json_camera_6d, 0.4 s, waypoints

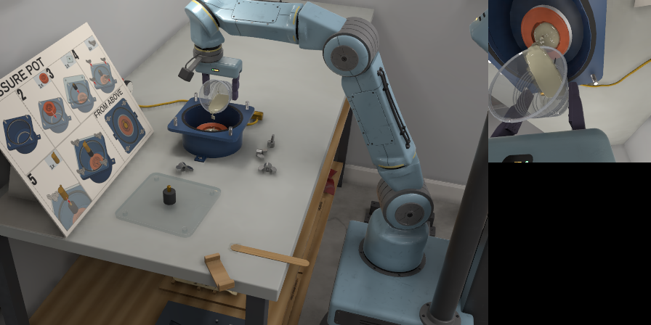R -84 -175 1394, -1 79 61, -95 -19 23, 60. Camera 732, 3 -84 -55
{"arm": {"position": [-0.084, -0.175, 1.394], "rotation": [-0.301, 0.576, -0.760, -0.954, -0.193, 0.231], "gripper": 0.060}}

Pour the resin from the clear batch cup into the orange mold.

{"arm": {"position": [-0.084, -0.175, 1.394], "rotation": [-0.300, 0.585, -0.753, -0.954, -0.190, 0.233], "gripper": 0.057}}
